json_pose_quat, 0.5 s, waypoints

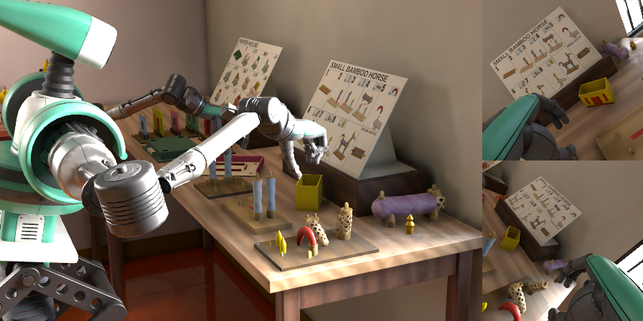R 533 -268 213, 30 16 -94, 83 44 34, 40, tips 15 19 124, 23 74 125, 6 75 125, -10 40 66, -21 39 59. L 546 168 146, 24 -7 -97, -97 9 -25, 32, tips 15 -23 124, 24 -71 125, 7 -70 125, -10 -40 66, -21 -39 60. Base. Camera -107 -1527 635, 35 89 -28, 93 -38 -3
{"right": {"position": [0.533, -0.268, 0.213], "rotation": [0.088, 0.506, 0.845, 0.149], "gripper": 0.040, "thumb": [0.015, 0.019, 0.124], "index": [0.023, 0.074, 0.125], "middle": [0.006, 0.075, 0.125], "ring": [-0.010, 0.040, 0.066], "little": [-0.021, 0.039, 0.059]}, "left": {"position": [0.546, 0.168, 0.146], "rotation": [0.065, -0.667, 0.735, -0.109], "gripper": 0.032, "thumb": [0.015, -0.023, 0.124], "index": [0.024, -0.071, 0.125], "middle": [0.007, -0.070, 0.125], "ring": [-0.010, -0.040, 0.066], "little": [-0.021, -0.039, 0.060]}, "base": [0.000, 0.000, 0.000]}

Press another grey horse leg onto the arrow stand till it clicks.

{"right": {"position": [0.533, -0.268, 0.212]}, "left": {"position": [0.535, 0.283, 0.144], "rotation": [0.005, -0.847, 0.509, -0.156], "middle": [0.006, -0.071, 0.124], "little": [-0.021, -0.038, 0.059]}}
